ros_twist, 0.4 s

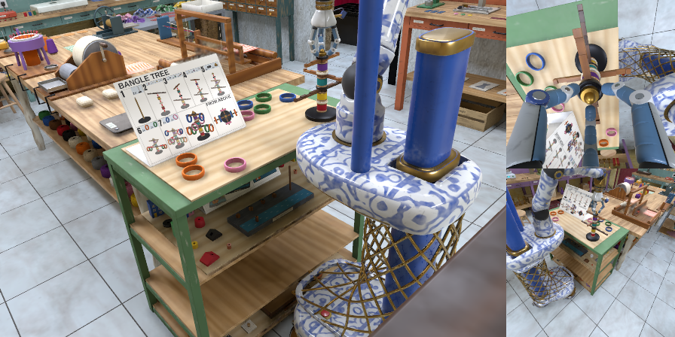R 400 -222 1119, 1 1 -100, -77 64 -1, 38, tips 0 -27 146, 24 14 147, -23 13 147. Base. Camera -629 960 1560, 67 -53 -51, -65 -76 -7

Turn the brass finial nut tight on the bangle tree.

twist: {linear: {x: 0.000, y: 0.000, z: 0.000}, angular: {x: 0.00, y: 0.00, z: 0.00}}
gripper: {position: 0.028}
thumb: {thumb_x: 0.000, thumb_y: 0.011, thumb_z: 0.001}
index: {index_x: -0.011, index_y: -0.006, index_z: 0.000}
middle: {middle_x: 0.012, middle_y: -0.007, middle_z: 0.000}
cmd_vel: {linear: {x: 0.000, y: 0.000}, angular: {z: 0.000}}
